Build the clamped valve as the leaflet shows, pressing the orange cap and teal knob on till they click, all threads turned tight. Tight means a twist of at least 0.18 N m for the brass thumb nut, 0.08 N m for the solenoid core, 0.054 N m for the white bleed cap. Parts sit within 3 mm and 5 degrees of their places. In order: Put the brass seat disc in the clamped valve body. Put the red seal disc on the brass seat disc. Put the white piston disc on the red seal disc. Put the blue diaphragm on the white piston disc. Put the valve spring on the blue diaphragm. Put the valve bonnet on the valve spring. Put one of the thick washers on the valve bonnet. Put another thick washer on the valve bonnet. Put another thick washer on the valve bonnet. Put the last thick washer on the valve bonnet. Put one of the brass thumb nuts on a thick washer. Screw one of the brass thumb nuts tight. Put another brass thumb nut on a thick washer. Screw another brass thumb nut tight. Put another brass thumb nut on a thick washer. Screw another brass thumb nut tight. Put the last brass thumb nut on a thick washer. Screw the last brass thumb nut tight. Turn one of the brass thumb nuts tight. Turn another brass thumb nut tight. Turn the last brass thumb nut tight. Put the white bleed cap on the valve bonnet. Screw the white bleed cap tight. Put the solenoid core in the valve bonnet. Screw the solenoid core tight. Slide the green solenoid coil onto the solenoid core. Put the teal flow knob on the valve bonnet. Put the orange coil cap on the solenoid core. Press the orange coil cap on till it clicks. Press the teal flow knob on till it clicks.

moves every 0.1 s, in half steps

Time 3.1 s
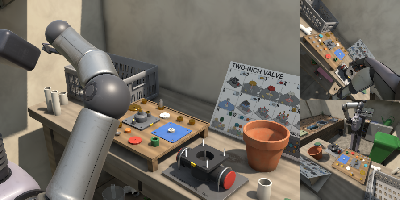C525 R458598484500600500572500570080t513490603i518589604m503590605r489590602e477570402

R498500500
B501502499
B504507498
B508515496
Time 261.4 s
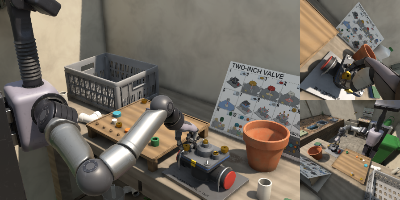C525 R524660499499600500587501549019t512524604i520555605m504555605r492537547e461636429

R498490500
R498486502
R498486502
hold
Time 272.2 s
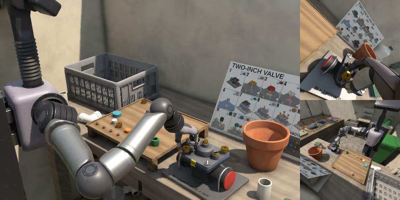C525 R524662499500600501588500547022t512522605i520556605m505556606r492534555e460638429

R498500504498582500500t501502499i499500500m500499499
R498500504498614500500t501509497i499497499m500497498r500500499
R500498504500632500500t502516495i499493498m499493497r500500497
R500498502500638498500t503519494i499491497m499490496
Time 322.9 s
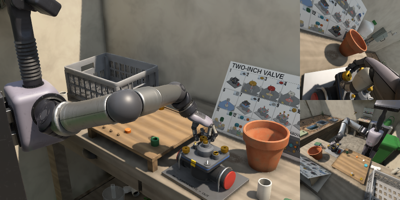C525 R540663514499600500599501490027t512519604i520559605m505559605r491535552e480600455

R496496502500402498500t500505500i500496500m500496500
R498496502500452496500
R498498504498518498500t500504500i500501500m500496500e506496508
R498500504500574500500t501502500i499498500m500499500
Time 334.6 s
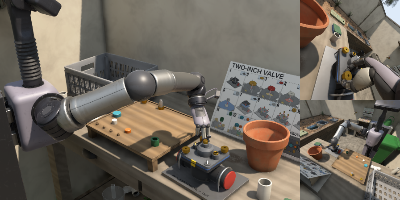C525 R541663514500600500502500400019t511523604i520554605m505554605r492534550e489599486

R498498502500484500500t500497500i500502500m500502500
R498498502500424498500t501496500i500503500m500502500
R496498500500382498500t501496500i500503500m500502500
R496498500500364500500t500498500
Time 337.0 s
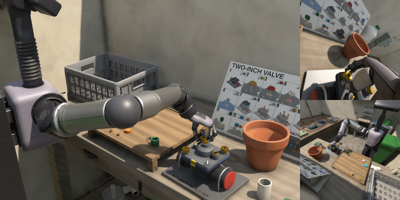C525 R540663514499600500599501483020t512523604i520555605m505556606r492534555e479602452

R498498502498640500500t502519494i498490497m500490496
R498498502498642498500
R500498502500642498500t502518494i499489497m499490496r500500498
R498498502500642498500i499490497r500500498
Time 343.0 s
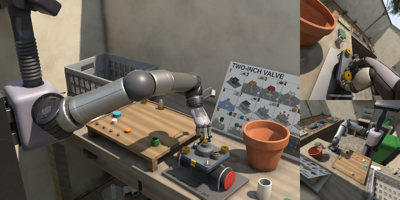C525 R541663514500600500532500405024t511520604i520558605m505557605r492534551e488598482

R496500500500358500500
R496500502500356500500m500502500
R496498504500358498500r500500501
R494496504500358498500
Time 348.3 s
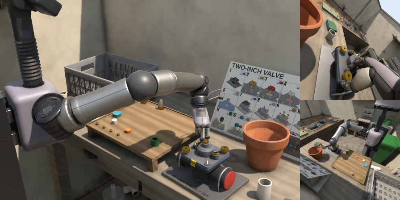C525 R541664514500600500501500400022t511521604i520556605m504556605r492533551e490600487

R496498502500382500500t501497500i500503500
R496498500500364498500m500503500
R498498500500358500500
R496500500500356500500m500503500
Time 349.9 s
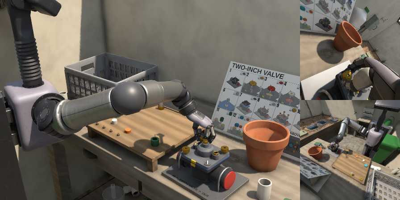C525 R540664514499600500585501448018t512524604i520555605m505555604r492533553e482597461

R500498502498642498500r500500498
R498498500500642498500r500500498
R498498500500642498500r500500498
R498498502500636500500t502515496i499494498m500494498
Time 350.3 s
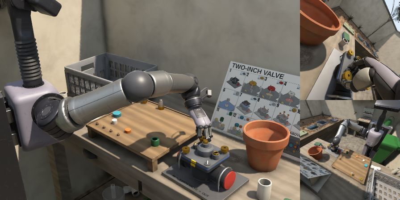C525 R541664514500600500535500406018t511524604i520554605m505555604r492533551e488597479

R498498502498602500500t501505499i500498500m500498500r500500501
R496498502500554500500t500499500i500501500m500501500
R496498500500484500500t501498500i500502500m500502500
R496498500500424500500t501497500i500503500m500503500
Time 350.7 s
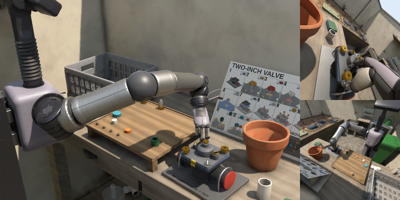C525 R541664514500600500501500400022t511522604i520556605m505556605r492533552e490600487

R496498500500382500500m500502500
R498498500500364500500m500503500
R498500500500358500500
R498500500500356500500m500503500
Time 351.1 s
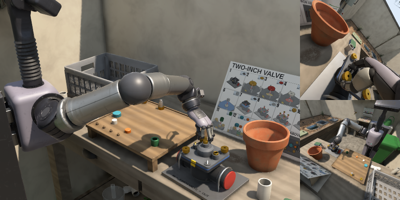C525 R541664514500600500565500424026t511519604i520558605m505559605r492533552e486596474

R496498504500356498500t500499500m500500499
R494496504500356498500m500499500
R494496504500358498500
R496498504500364498500i500501500m500500501r500500502
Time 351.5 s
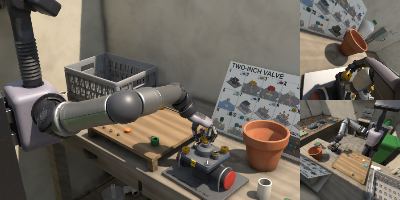C525 R540664514499600500599501490026t511519604i520558605m505558605r492533552e480600455

R498498502500400498500t501500500r500500503
R498498502500440496500m500501500
Rr500500502
hold
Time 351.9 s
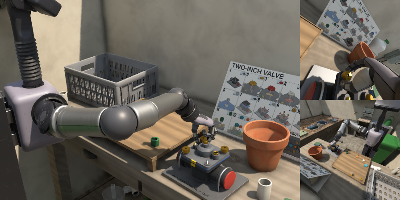C525 R540664514501600500597499524027t512519604i520559605m505559605r492533555e476607446

hold
hold
R500498502500502502500t500504500i500496500m500497500
R498498502498512502500t500505500i500495500m500496500
R498498502498544502500i500495500m500496500e514480527
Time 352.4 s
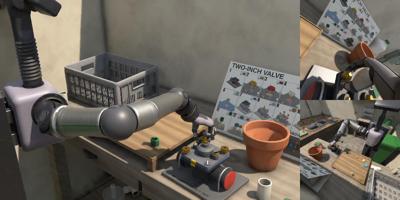C525 R540664514500600500597500524023t512521604i520556605m505557605r492533555e476607446

R498500502500582500500i500499500
R498500502500614500500t501507498i499496499m500498499
R500500502500632498500t502514496i498492498m500494498r500500498
R500498502500640498500t503518494i498489497m500492497
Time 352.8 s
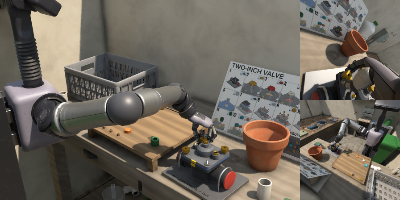C525 R540664514499600500597501474019t512524604i520556606m505556605r492533555e481600456

R500496502498638498500r500500497
R498496502498614498500t503519494i499489497m499491497
R498496502498586498500t503517494i499491497m499493497r500500498
R498498502500564498500t503519494i498490497m499492497r500500498
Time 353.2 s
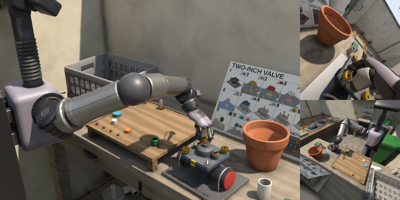C525 R541664514500600500561500421018t511524604i521554605m505555605r492533552e486596473

R498498502500552498500m500492497r500500498
R498496502500548500500t504513496i498493498m500495498r500500498
R498496502500552500500r500500498
R498496500500576500500r500501498
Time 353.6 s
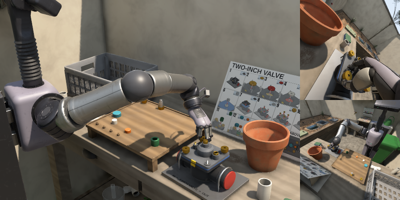C525 R541664514500600500537500407018t510524604i520554605m505555605r492533549e487596479

R498498500500596500500t504510498i499495499m500496499
R498498502500586500500t502504500i500498500m500499500r500500501
R496498502t502499500i500501500m500501500
R496498502500512500500t501498500i500502500m500502500
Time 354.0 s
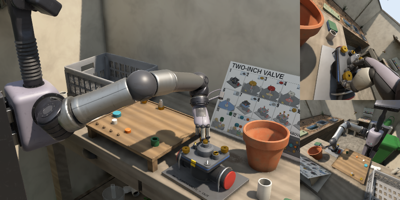C525 R541664514500600500495500400020t509523604i520555606m505557605r492534549e490600487

R496498502500482498500t501497500i500504500m500503500
R496498502500462500500t501497500
R496498500500454500500m500502500
R498498498500450500500t500499500
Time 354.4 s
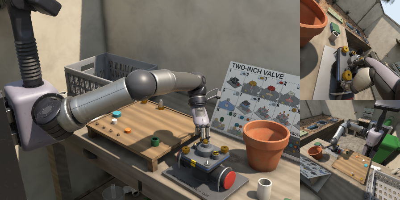C525 R540664514500600500507500400026t510520604i520559606m505558605r492534550e489599485

R498498498500446500500m500503500
R500498498500422500500
R500500498500396500500m500504500
R498500498500374500500m500504500
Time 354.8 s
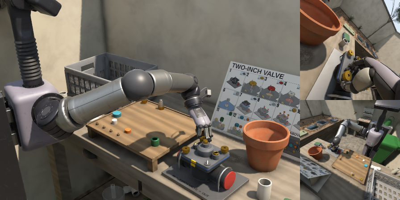C525 R541664514500600500543500410027t510519604i520559606m505559605r492534550e487596478

R496500500500362500500m500503500e465510378
R494496502500358500500i500501500m500499500r500500501
R494496504500358498500
R496496504500358498500t501500500r500500502
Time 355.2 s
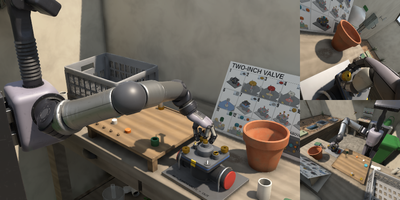C525 R541664514499600500593501462028t510519604i521559606m505560605r492534550e482598459

R496498504500364498500t502504500i499494499m501498500r500500505
R498498502500402498500t502505500m501496500
R498498502500452498500
R498498502500518498500t501499500i500499500m500496501
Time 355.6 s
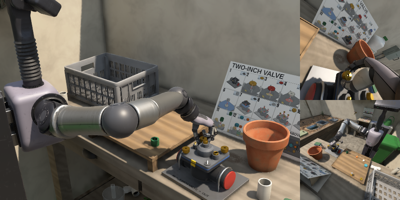C525 R540664514500600500598500519022t512522604i520556605m505557605r492534555e477606447

R498498504500572500500t501503499i500498499m499500500
R498500504500612500500t501511497i499494498m500497498r500500499e535448582
R498500502500632500500t502517495i499491497m500494497r500500497
R500498502498640498500m500493497
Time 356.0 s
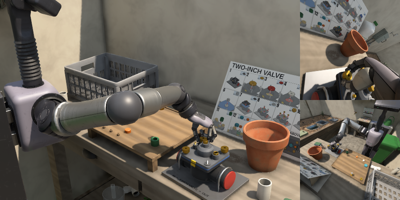C525 R540664514499600500597501474019t511524604i520555605m505556605r492534554e481600456

R500498500498642498500
R500498500498642498500t506517495i498491498m499492497r500500498
R498498502500642498500t507518495r500500498
R498498502500642498500t509518495r500500498
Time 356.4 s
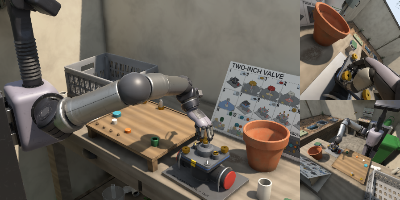C525 R540664514500600500552500415016t507524603i521554605m505553603r492534551e486596475

R500498504500636498500t508514496i498494498m500497499
R502498504500602500500t504503499i499498499m501500500r500500501
R504498504500562500500t503497501i500501500m500503501
R504498504500516500500t503495501i500502500m500504501
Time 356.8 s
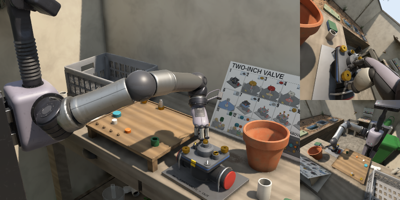C525 R540664514500600500495500400017t504525603i520555605m505554604r492534551e490600487

R502498502500484500500t503495501i500502500m500504500
R498498502500462500500
R498498502500454500500
R498498500500450500500m500501500
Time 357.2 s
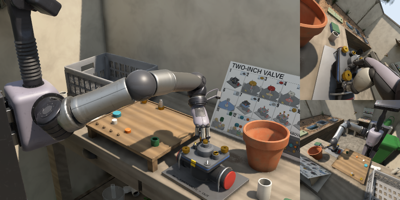C525 R540664514500600499507499400024t507520604i520557605m505557604r492534552e489599485

R500500500500446500500
R500500498502422500500
R500500498502396500500
R498500500502374500500
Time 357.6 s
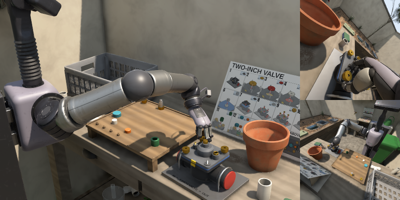C525 R541664514500600500543500410024t507520604i520557605m505557604r492534552e487596478

R496498502500362500500i500501500
R494496504500358498500t501500500r500500501
R494496504500358498500t502500500e458546371
R494498502500358498500t503500500i500501500m500501501r500500502
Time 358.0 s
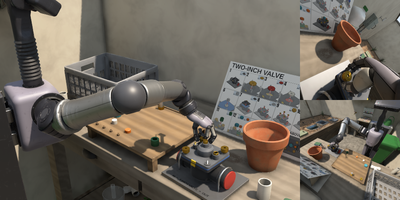C525 R541664514500600500593500463025t508520604i520558605m505557604r492534552e482598459

R496498502500366498500t503499500r500500502
R498498502498400498500t503499500m500501501r500500502
Rm500501501r500500502
R500498504500474498500
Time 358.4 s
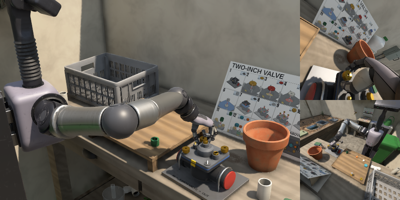C525 R540664514500600500598500521027t511519604i520559605m505559605r492534555e477606446

R500498502t501500500
Rt501500501i499501500
hold
hold
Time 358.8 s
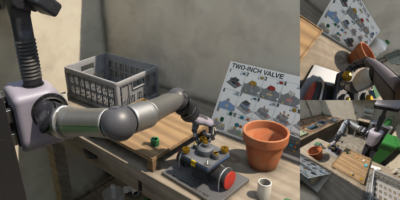C525 R540664514500600500597500525028t512519604i520560605m505559605r492534555e476607445

R498496502
R498494502
hold
R498494500
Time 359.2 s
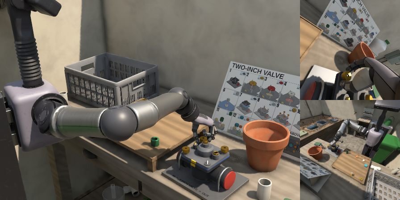C525 R540663514500600500597500525028t512519605i520560605m505559605r492534555e476607445

hold
hold
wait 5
Rt500506500i500496500m500495500
hold
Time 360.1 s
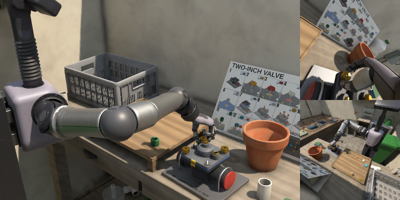C525 R540663514500600500597500525026t512520605i520559605m505558605r492534555e476607445

Rt500506500i500496500m500495500
Rt500501500i500495500m500499500
Rt501513496i500495498m500494497r500500499
Rt503526490i499489496m500488494r500500498
Rt505535483i498484494m500483492r500500497
hold
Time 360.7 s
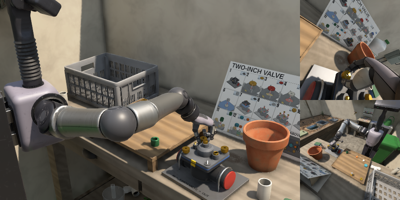C525 R540663513500600500597500524017t512525604i520556605m506554605r492534553e476607445

R500498504498506500500m499484493r500500498
R498498504498516500500r500500498
R500498506500524500500i497483494r500500498
R500498504500530500500
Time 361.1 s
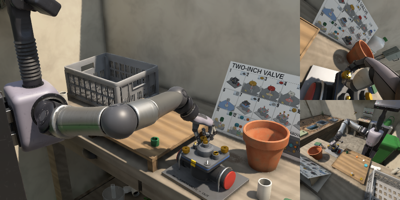C525 R540663514500600500598500519017t511525604i521555605m506555605r492534551e477606446

R500498504500532500500r500500498
R500498502500534500500
R498498502500536500500
R498498502500536500500t510533484i497485495m499483492r500501498
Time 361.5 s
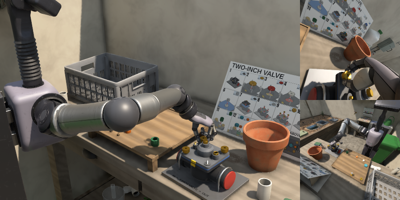C525 R540663514500600500600500499017t509525604i520554605m506555605r492534549e478603450

R498498500500532500500
R498498500500524500500
R498498500500518500500t512533483m497482491r499501499
R498498500500514500500
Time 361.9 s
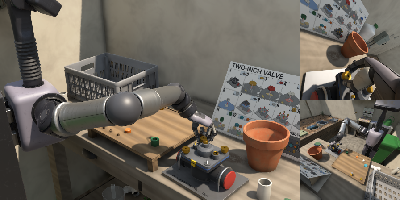C525 R540663514500600500599500486016t508526604i520554605m505555605r491535547e479601453

R498498500500514500500
R500498500500512500500
R500498500500512500500t513532484i497484494m502484493r500501500
R500498500498512500500
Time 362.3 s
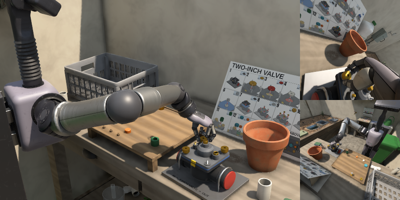C525 R540663514500600500598500480016t508526604i520554605m504554605r491536547e480600454

R500498500498514500500
R498498502500514500500
R498498502500512500500t513533483
R498498502500512500500
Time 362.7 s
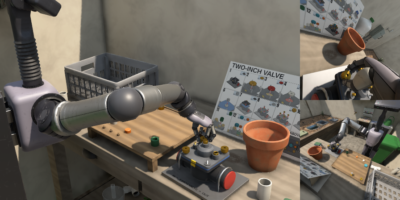C525 R540663514500600500596500474016t509526604i520555605m506554605r491536547e480599456

R500498504500510500500
hold
Rt514533483i497483493
hold
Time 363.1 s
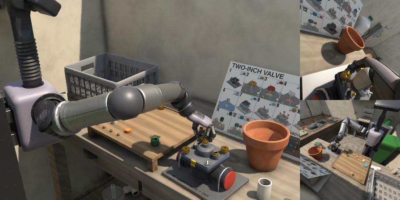C525 R540663514500600500596500471016t509525604i520555605m506554605r491536547e481599457

hold
R498496504t509518494i499491497m499492497
R498494504500496500500t499500500i501500500m500499500
R500494504500470500500t500499500i500501500m500501500
R498494504500442500500t501498500i500503500m500502500
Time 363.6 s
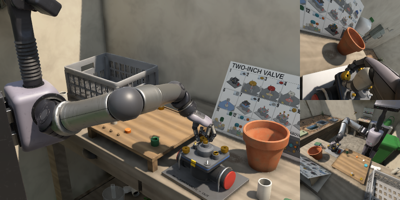C525 R540663514500600500597500477020t508523604i520556605m506556605r491536547e480599456

R498496502500416500500t502497499i500504500m500503499e476548434
R498496502500410498500t502495500i500505500m500505500r500499502
R498498500500430498500t502496500i500502500m500505500r500499504
Rt502498500m499502500r500499504
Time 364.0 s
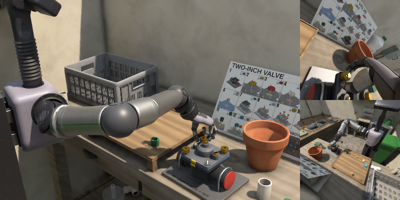C525 R540662514500600500598500519029t510519604i520561605m506561605r491535550e477606447

R498498502t502500500i500499500r500499505
Rm499498500r500499504
R498500502500498500500m500499500r501499504
hold
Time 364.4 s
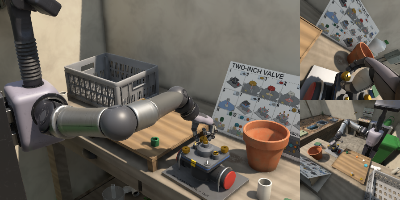C525 R540662514501600500597499524028t512519604i520560605m505560605r492534555e476607446

hold
hold
Rt501503500i500496500m500496500
Rt501504500m500495500
Ri500495500m500495500
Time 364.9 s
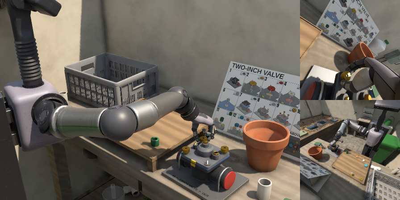C525 R540663514501600500597499524024t512521604i520557605m505557605r492534555e476607445

Rt500503500i500495500m500499500
R498498502t500499500i499500500m500499500
Rt501512497i499495498m500493497r500500499
Rt503524492i498489496m499487495r500500497
Rm499488495
R498498502500502500500i498488496m499488495
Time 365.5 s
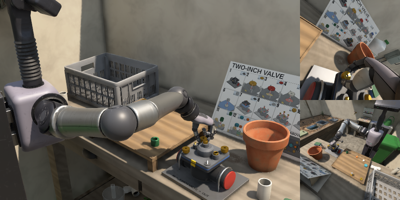C525 R540663514500600500597500524018t512524604i520555605m505555605r492534553e476607445

R498498502500510500500t503524491i498487496m500487495r500500498
R498498502500520500500t504527488i498485495m500486494r500500498
R498498502500528500500t505530486i498484494m500484493r500500498
R498498502500532500500t505531485r499500498
